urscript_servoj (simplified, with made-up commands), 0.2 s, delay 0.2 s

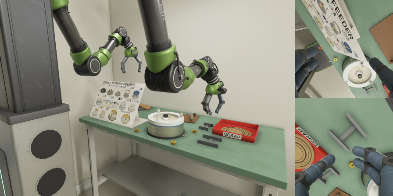R joints 0 14 87 -24 -68 -141, 610 -265 163, 0 0 -100, -81 59 0, 29, tips 0 -24 145, 12 22 146, -12 23 147. L joints 11 24 105 27 -96 147, 613 273 353, 1 -1 -100, 84 -54 1, 88, tips 0 53 146, 12 -52 147, -12 -52 147. Torso joints 826. Base. Camera -270 -506 409, 79 58 -20, 59 -80 -1
right: servoj([0.0049, 0.2414, 1.5111, -0.4196, -1.1872, -2.4680])
right: rq_move(197)
right: set_thumb([0.000, -0.024, 0.145])
right: set_index([0.012, 0.022, 0.146])
right: set_middle([-0.012, 0.023, 0.147])
left: servoj([0.1927, 0.4176, 1.8326, 0.4696, -1.6784, 2.5697])
left: rq_move(78)
left: set_thumb([0.000, 0.053, 0.146])
left: set_index([0.012, -0.052, 0.147])
left: set_middle([-0.012, -0.052, 0.147])
set_torso([0.826])
set_base([0.000, 0.000, 0.0000])

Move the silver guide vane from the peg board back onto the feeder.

right: set_index([0.012, 0.023, 0.147])
left: servoj([0.1895, 0.4137, 1.8394, 0.4493, -1.6788, 2.5977])
left: rq_move(77)
set_base([0.000, 0.000, 0.0002])
